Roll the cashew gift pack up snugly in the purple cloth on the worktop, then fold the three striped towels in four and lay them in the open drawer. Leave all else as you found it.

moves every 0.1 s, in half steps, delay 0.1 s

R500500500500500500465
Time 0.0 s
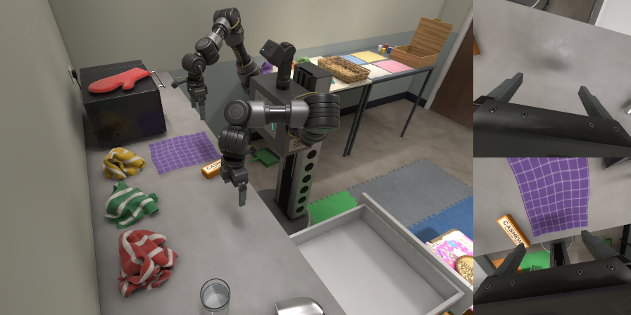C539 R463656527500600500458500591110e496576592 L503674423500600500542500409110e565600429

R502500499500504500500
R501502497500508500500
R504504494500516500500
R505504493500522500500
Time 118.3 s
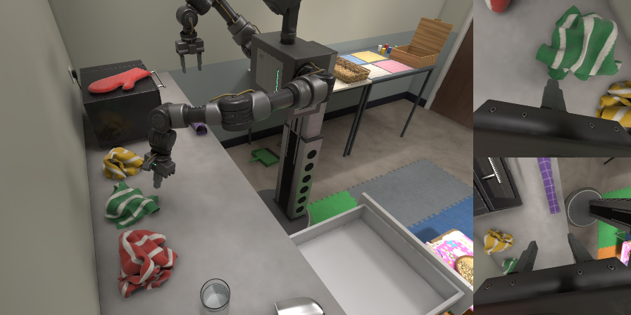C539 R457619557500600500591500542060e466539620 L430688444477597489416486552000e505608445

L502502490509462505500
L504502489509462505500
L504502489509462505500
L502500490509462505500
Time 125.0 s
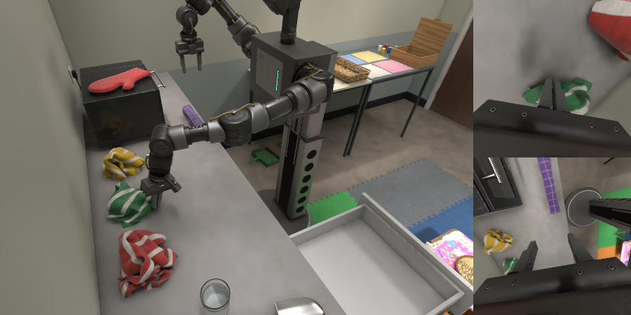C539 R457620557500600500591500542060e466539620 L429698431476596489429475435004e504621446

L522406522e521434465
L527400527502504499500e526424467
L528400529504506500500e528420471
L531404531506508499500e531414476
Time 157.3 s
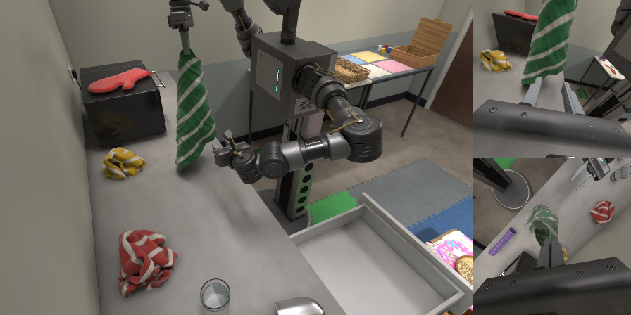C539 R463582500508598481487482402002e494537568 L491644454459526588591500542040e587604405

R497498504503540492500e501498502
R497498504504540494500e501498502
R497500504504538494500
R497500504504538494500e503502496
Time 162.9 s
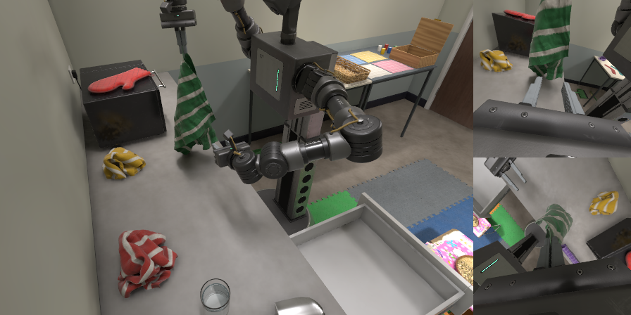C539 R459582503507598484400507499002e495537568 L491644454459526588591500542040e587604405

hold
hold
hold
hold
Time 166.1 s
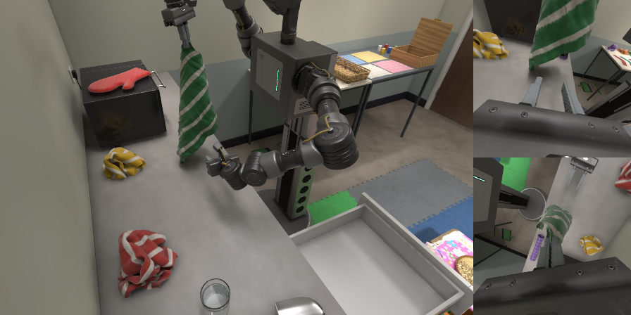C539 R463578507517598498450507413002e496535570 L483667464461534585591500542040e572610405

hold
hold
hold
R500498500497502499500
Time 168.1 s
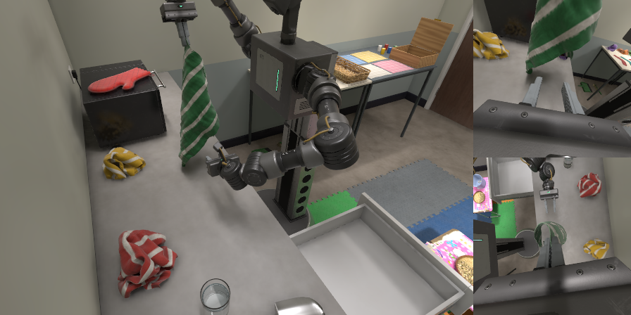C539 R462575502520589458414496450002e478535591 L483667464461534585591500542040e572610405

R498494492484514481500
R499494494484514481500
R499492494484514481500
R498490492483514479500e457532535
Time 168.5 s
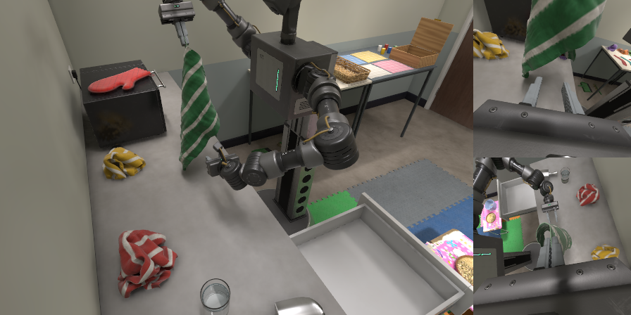C539 R462574501527580447409502458002e468540598 L483667464461534585591500542040e572610405

R498492492484514481500e459534534
R499492494485512483500
R500492496488510486500
R500494496490508489500
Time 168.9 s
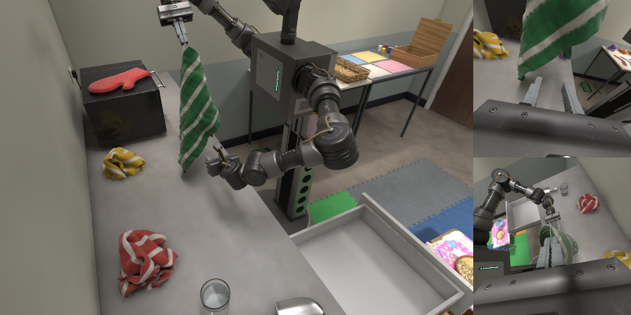C539 R462572499531571436407510466002e459547604 L483667464461534585591500542040e572611405

R500496496494506492500
hold
R500500500499502498500
hold
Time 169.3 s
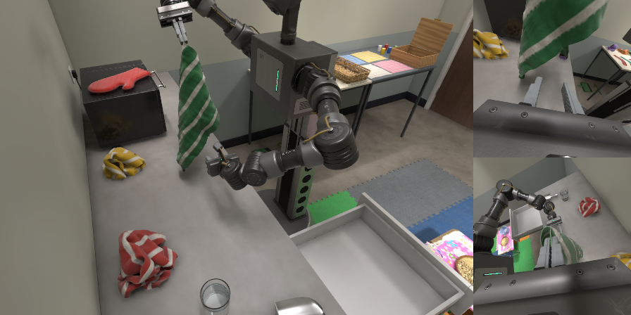C539 R461572499532567433406513469002e456550606 L483667464461534585591500542040e572611405

hold
hold
hold
L500500500
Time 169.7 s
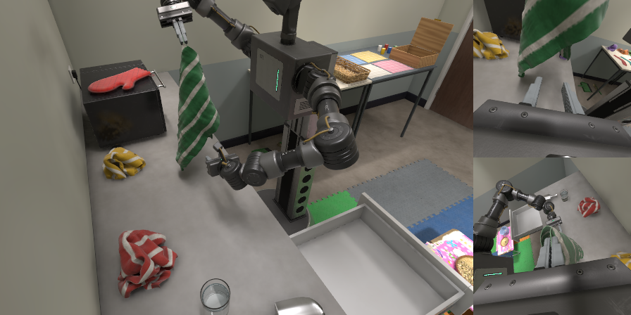C539 R461572499531567433406513469002e456551606 L483667464461534585591500542040e572611405

hold
hold
hold
hold
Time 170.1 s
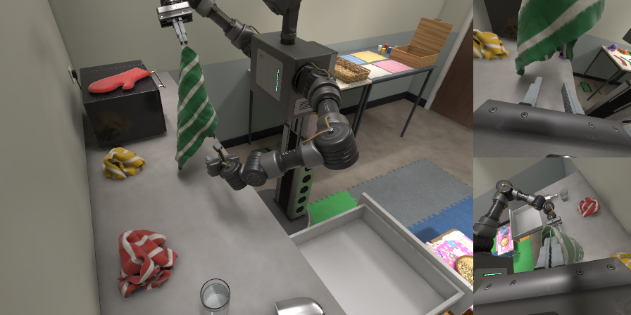C539 R461572499531567433406513469002e456551606 L483667464461534585591500542040e572611405

hold
hold
hold
hold
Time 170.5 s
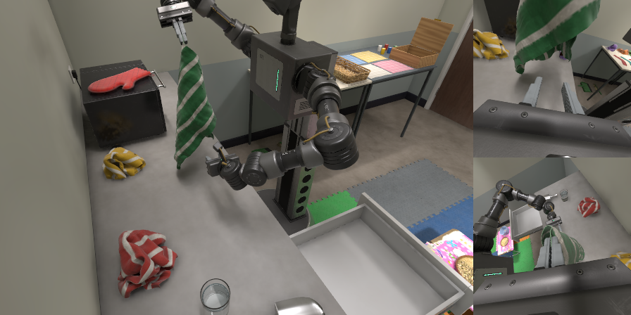C539 R461572499531567433406513469002e456551606 L483667464461534585591500542040e572611405

hold
hold
hold
hold
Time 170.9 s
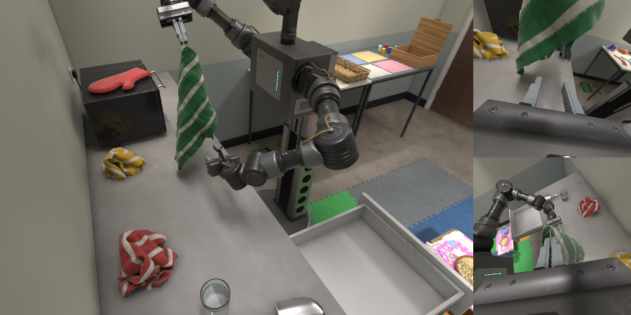C539 R461572499531567433406513469002e456551606 L483667464461534585591500542040e572611405

hold
hold
hold
hold
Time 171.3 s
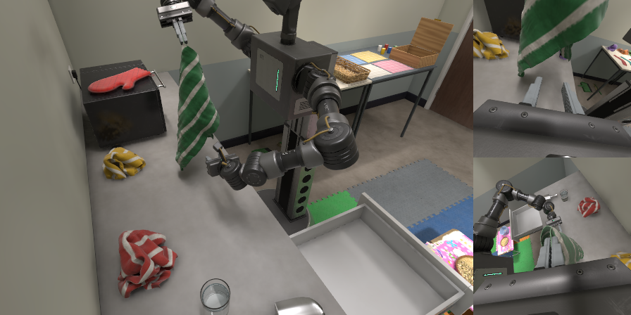C539 R461572499531567433406513469002e456551606 L483667464461534585591500542040e572611405

hold
hold
hold
hold
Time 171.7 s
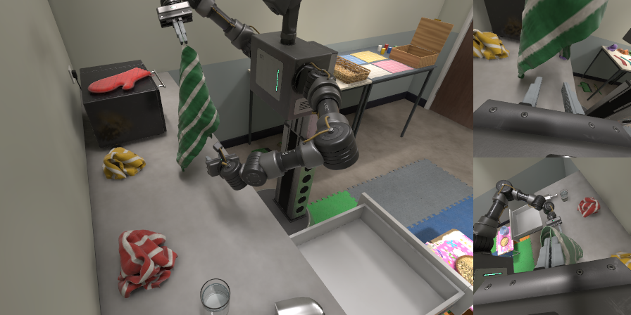C539 R461572499531567433406513469002e456551606 L483667464461534585591500542040e572611405

hold
hold
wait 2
L500502509
L499504516503500501500
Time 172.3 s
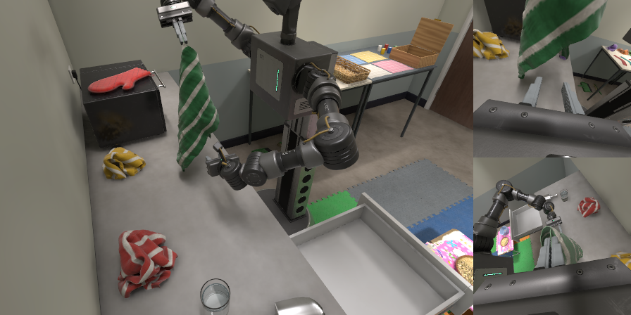C539 R461572499531567433406513469002e456551606 L483667464461534585591500542040e572611405

L500508527505500502500
L500510536506498504500
L501512547506500504500
L499514552508500503500
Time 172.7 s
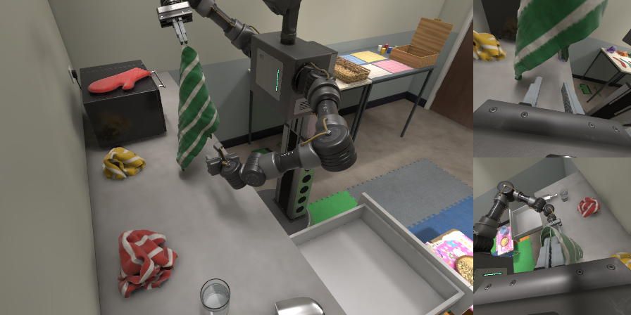C539 R461572499531567433406513469002e456551606 L483668469460531586591500542040e571613405

L499516556509500505500
L500518558509500505500
L500518558509500505500
L499516556509500505500
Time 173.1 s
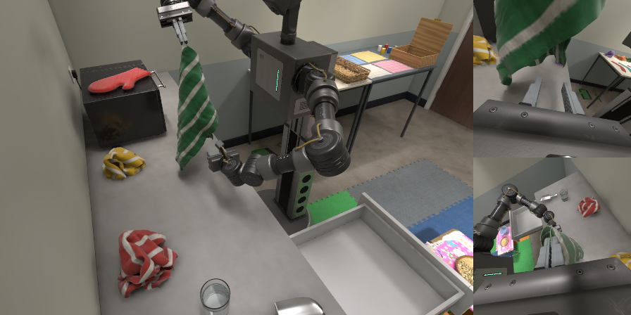C539 R461572499531567433406513469002e456551606 L483671478460526588591500542040e567618406

L501514551509500505500
L501512542508500503500e478518506
L500510531505498502500
L500506522
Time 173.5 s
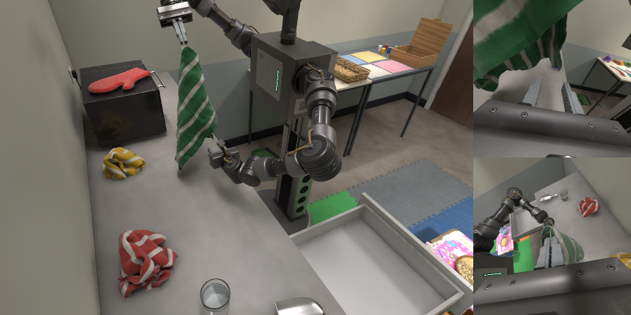C539 R461572499531567433406513469002e456551606 L483674489459520589591500542040e562624407

L500504513501500502500
hold
hold
hold
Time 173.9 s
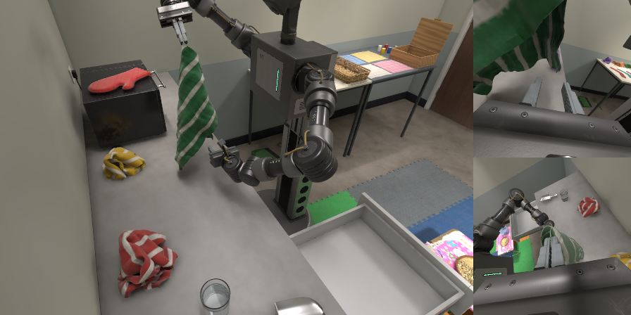C539 R461572499531567433406513469002e456551606 L482676493459518589591500542040e561625408

hold
hold
hold
hold
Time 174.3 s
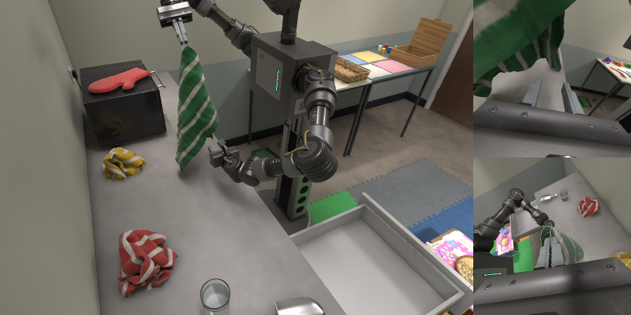C539 R461572499531567433406513469002e456551606 L482676493459518589591500542040e561625408

hold
hold
hold
hold
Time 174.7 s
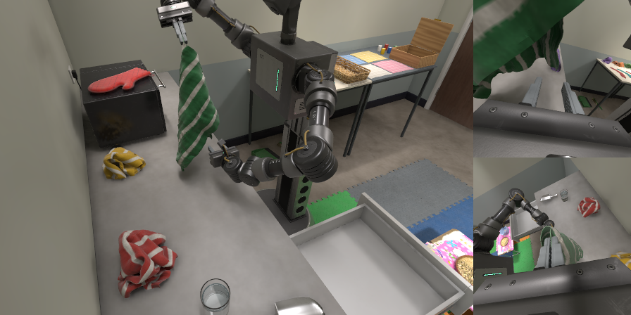C539 R461572499531567433406513469002e456551606 L482676493459518589591500542040e561625408

hold
hold
hold
hold
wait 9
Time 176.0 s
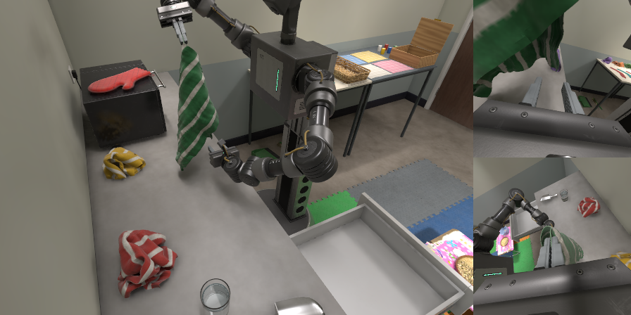C539 R461572499531567433406513469002e456551606 L482676493459518589591500542040e561625408

hold
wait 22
L498498505500500500490
L497494513
L496492524
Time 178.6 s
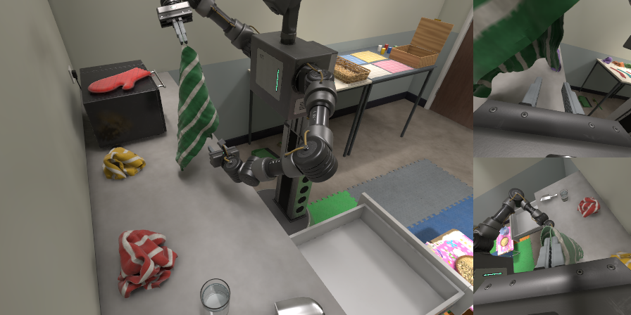C539 R461572499531567433406513469002e456551606 L482675493459518589591500542036e561625408

L493490530
L493490535
L491490536
L490494534
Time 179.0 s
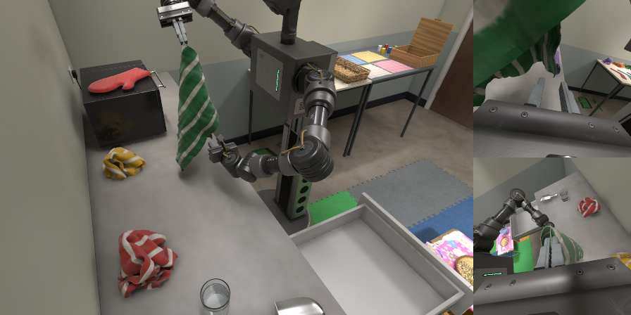C539 R461572499531567433406513469002e456551606 L481674499459518589591500542030e558625409

L487500533
L486504534
L485506532
L485506532
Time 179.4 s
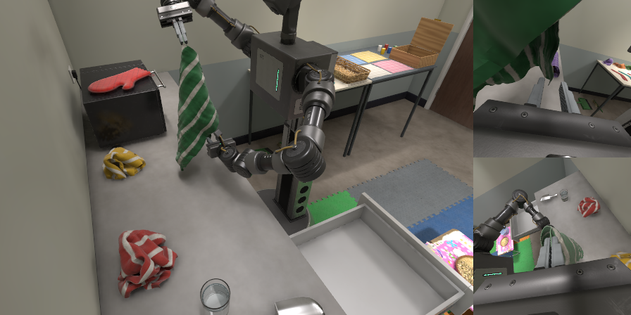C539 R461572499531567433406513469002e456551606 L479673505459518589591500542030e553627411

L486506531
L489504528
L492502520
hold
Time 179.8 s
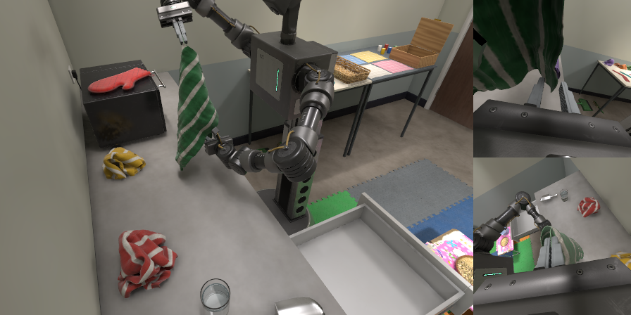C539 R461572499531567433406513469002e456551606 L476674512459518589591500542030e547630413

L499500503
hold
hold
hold
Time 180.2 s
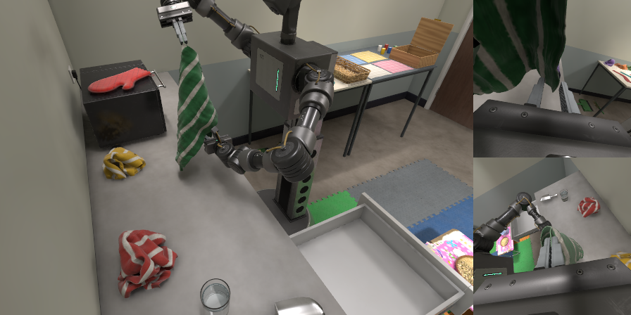C539 R461572499531567433406513469002e456551606 L475675513459518589591500542030e546630414

hold
hold
hold
hold
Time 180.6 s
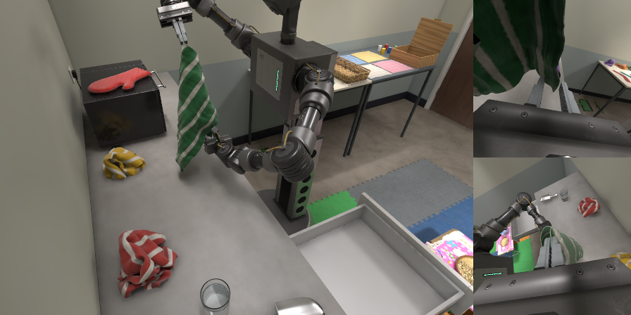C539 R461572499531567433406513469002e456551606 L475675513459518589591500542030e546630414

hold
hold
hold
hold
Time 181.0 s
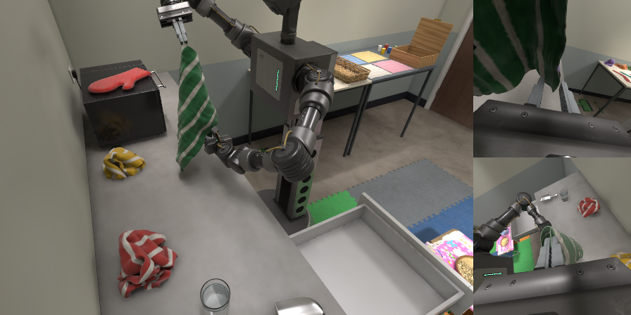C539 R461572499531567433406513469002e456551606 L475675513459518589591500542030e546630414

hold
hold
L497500508e489500505
L495500516e485498505
L495502521e482504509
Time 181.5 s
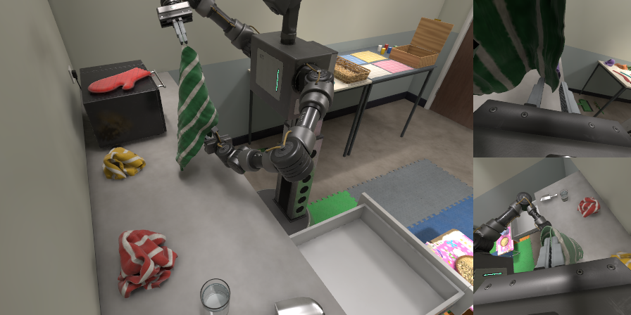C539 R461572499531567433406513469002e456551606 L475675513459518589591500542030e546630414

L495502518e486504507
L497500513
hold
hold
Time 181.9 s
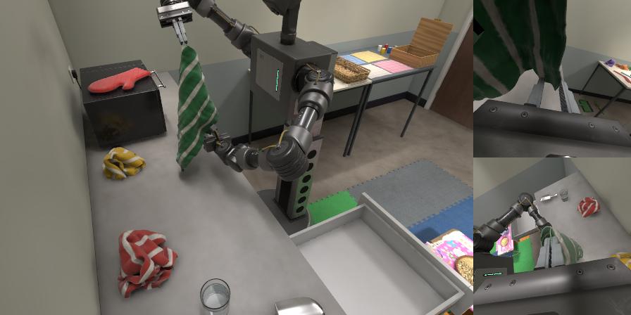C539 R461572499531567433406513469002e456551606 L474675517459518589591500542030e543630415

hold
hold
hold
hold
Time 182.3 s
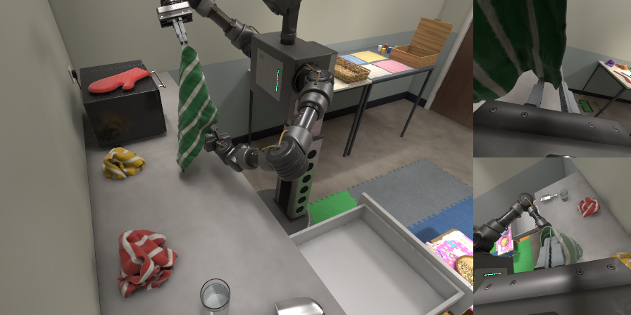C539 R461572499531567433406513469002e456551606 L474675517459518589591500542030e543630415

hold
hold
hold
L500500500500500500470
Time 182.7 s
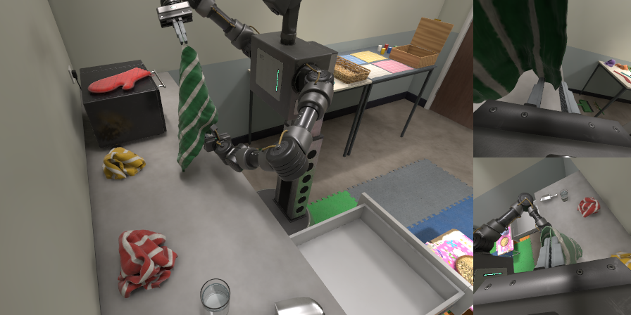C539 R461572499531567433406513469002e456551606 L474675517459518589591500542030e543630415

hold
hold
hold
hold
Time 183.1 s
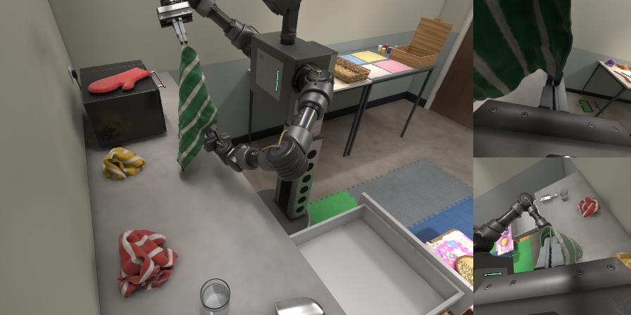C539 R461572499531567433406513469002e456551606 L474675517459518589591500542002e543630415

hold
hold
hold
hold
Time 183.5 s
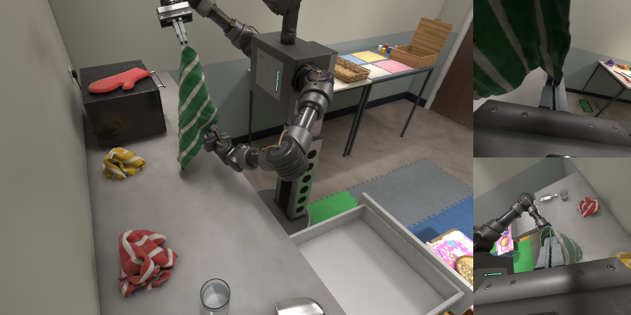C539 R461572499531567433406513469002e456551606 L474675517459518589591500542002e543630415

hold
hold
hold
hold
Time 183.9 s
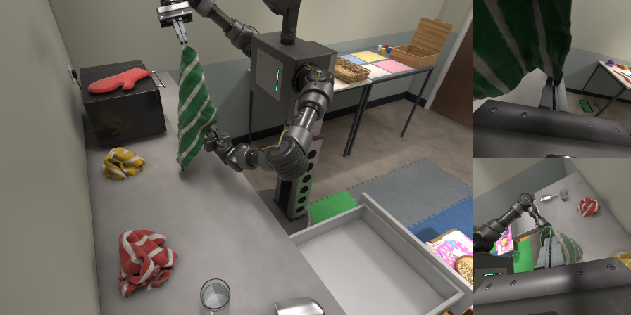C539 R461572499531567433406513469002e456551606 L474675517459518589591500542002e543630415

hold
hold
hold
hold
hold
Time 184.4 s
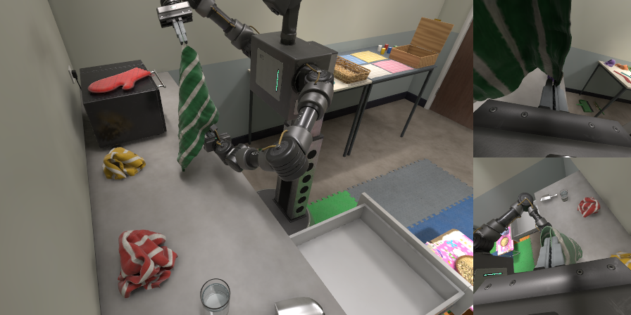C539 R461572499531567433406513469002e456551606 L474675517459518589591500542002e543630415

hold
hold
hold
hold
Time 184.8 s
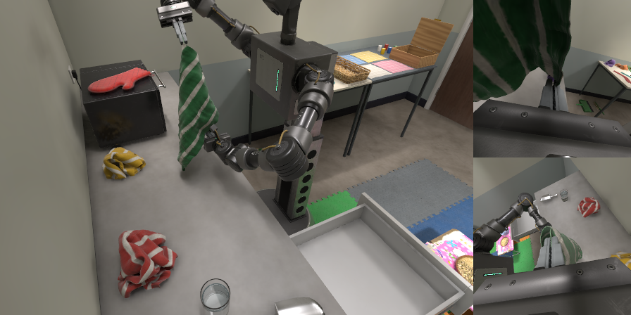C539 R461572499531567433406513469002e456551606 L474675517459518589591500542002e543630415

hold
hold
hold
hold
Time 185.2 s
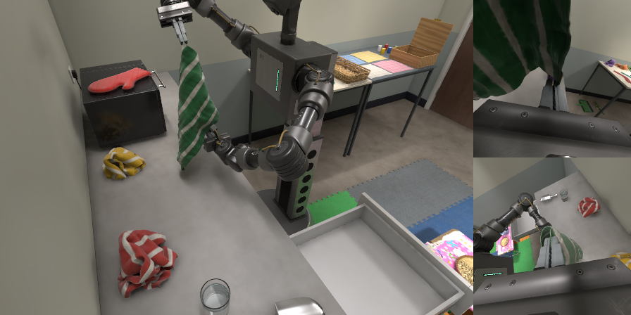C539 R461572499531567433406513469002e456551606 L474675517459518589591500542002e543630415

hold
hold
hold
hold
hold
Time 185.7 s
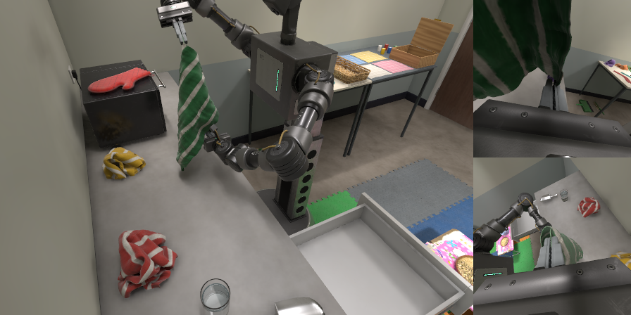C539 R461572499531567433406513469002e456551606 L474675517459518589591500542002e543630415

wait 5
R496500502504504498500 L504498500
R492504502505506497500 L508496498
R487506502508510494500 L514492497497500499500
R485510501513514491500 L521490497
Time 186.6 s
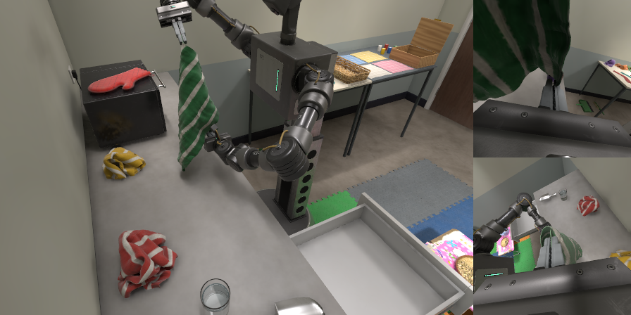C539 R461572499531567433405514471002e456550606 L474675517459518589591500542002e543630415

R479512502517520489500 L525486497496500497500
R472514503519522488500 L529484495496500497500
R470514503521524488500 L530482494495500498500
R470514503521524488500 L530484494495500498500
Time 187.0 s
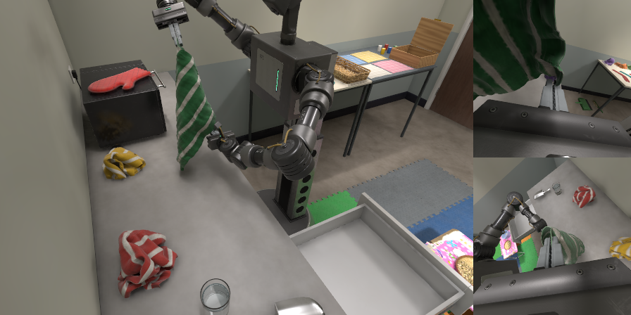C539 R456575499528572437404523485002e458549602 L479672516459520589591500542002e547627413

R470516503522524487500 L531482496495502498500
R470516503521522488500 L532482493496502497500
R473516504519522488500 L532480489494500496500
R477516507518520491500 L530478479491500495500
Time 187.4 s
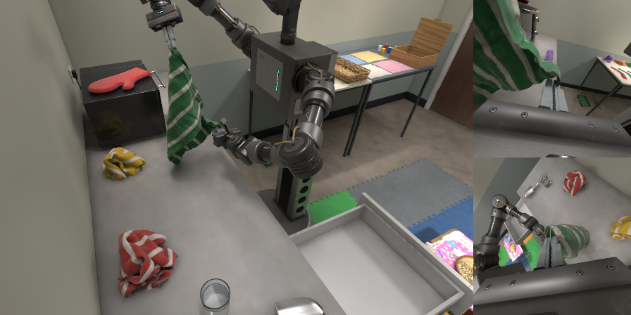C539 R450578500525579444406533504002e462547595 L486669515460524588591500542002e552623410

R484516512517518494500 L531474467488500495500
R491516518513514496500 L531472458486500494500e547446486
R495518518513512498500e499498503 L531470449485500492500e556440486
R496520520513510498500e504496504 L529468446482500491500
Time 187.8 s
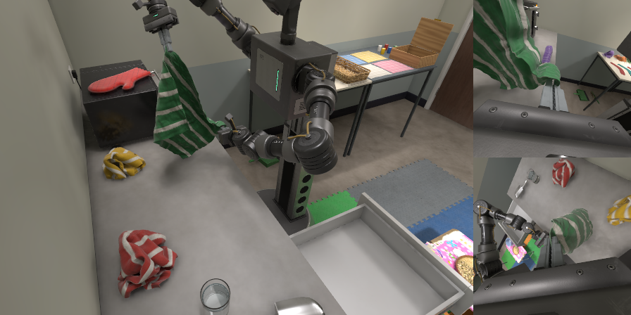C539 R447581502523583450409536519002e465545591 L492664508460532586591500542002e561615407

R495520521513510498500e505498502 L530466443482502491500
R496518520511510499500 L530466443483502493500
R498518519511510499500 L529466441483500493500
R498518519511510499500 L529468441482500491500
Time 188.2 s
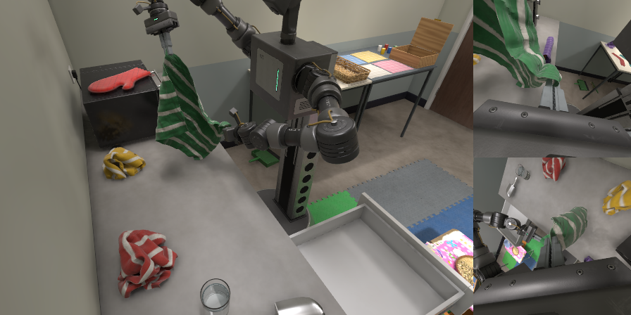C539 R446585506520587455411536528002e465545591 L498657497462544582591500542002e573605405

R499518521511510499500 L527466442482500491500
R500520522511508499500 L524464441482502491500
R504522522512506501500 L518462442483500493500
R509522522510504502500 L512460443483500493500
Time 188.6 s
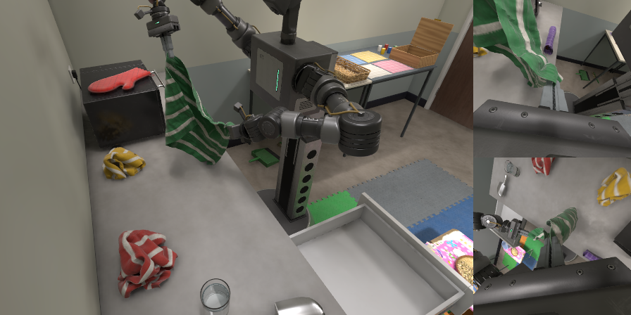C539 R446589509518590460413534536002e465545592 L503650485465555576591500542002e585599405

R513524522508502503500 L507458441482500491500e519466506
R519526524508500503500e494496525 L503456443484502490500e508462507
R518528527509500505500e500492527 L499454445484502490500e504462507
R520526526509500505500e501492524 L501454444483500493500e500464509
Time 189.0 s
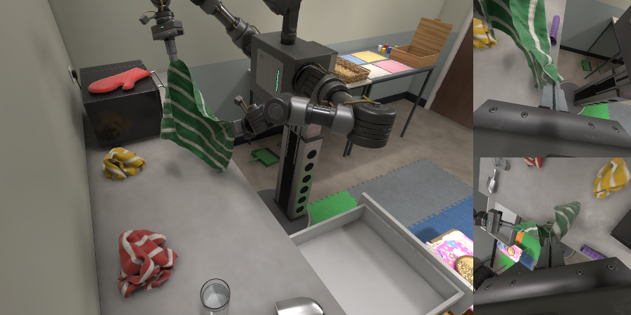C539 R448594514516593466413530540002e464545596 L505642473468565569591499542002e590594406

R519526524508500503500 L500452442483500493500
R520526523508500503500 L501452439483500493500
R519528524509500505500 L500454442482502491500
R519528524509500505500 L499454443482500491500
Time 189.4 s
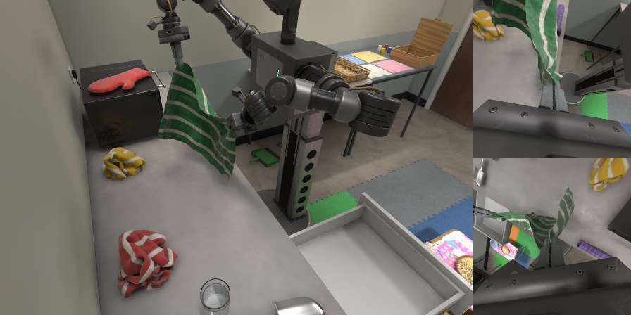C539 R452599519514595471413525541002e463544600 L506633462472574561591499542002e590587408

R519526524508500503500 L497452444482500491500
R521528525508500503500 L496452446480500492500
R523528524508500503500 L491450451480502492500
R523530524506500504500 L488448453480502492500e462426532
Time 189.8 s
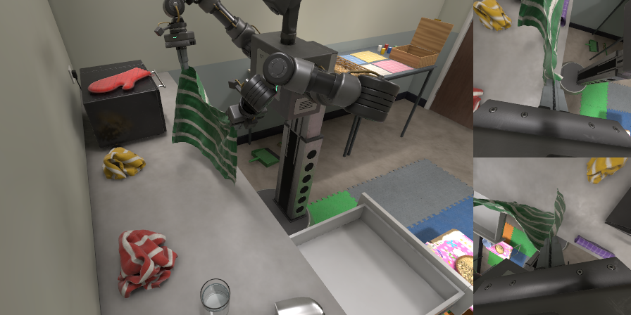C539 R456605523511597476412521543002e462545603 L506624450476582552591499542002e587577411

R520526522505500502500 L487454460482500491500e464428536
R516522519 L488460466485500492500e471434537
R513516513503500501500 L490470476488500495500e477448531
R509512509503500501500 L493478481492500497500e486460525
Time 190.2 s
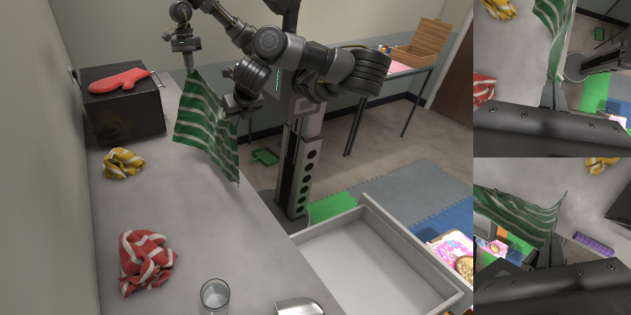C539 R460610528510597480412518543002e460546606 L503615442481589542591499542002e580564417

R506506504 L498488487495500498500
hold
hold
hold
